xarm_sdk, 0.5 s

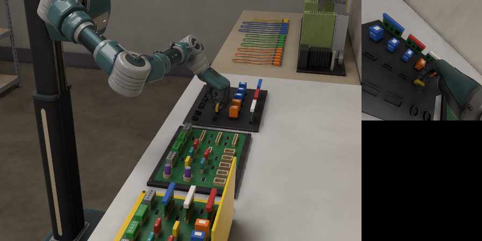R 526 17 40, 0 0 -100, 100 1 0, 11, tips 15 33 124, 23 60 125, 6 58 125, -10 40 66, -22 39 59. Base. Camera 792 -1431 697, -24 87 -44, 96 26 0
arm.set_servo_cartesian([525.8, 17.0, 40.1, 180.0, -0.3, 90.7])
arm.set_gripper_position(99)
arm.move_thumb(15.4, 32.9, 124.2)
arm.move_index(23.5, 60.2, 125.1)
arm.move_middle(6.1, 58.0, 125.3)
arm.move_ring(-9.7, 40.4, 66.2)
arm.move_little(-21.5, 39.5, 59.2)
base.move(0.0, 0.0, 0.0)

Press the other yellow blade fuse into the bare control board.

arm.set_servo_cartesian([526.6, 12.8, 68.1, 179.9, -0.3, 90.7])
arm.set_gripper_position(51)
arm.move_thumb(15.4, 33.2, 124.5)
arm.move_index(23.7, 51.8, 125.2)
arm.move_middle(6.1, 55.8, 125.5)
arm.move_ring(-9.8, 40.4, 65.9)
arm.move_little(-21.3, 39.5, 58.9)
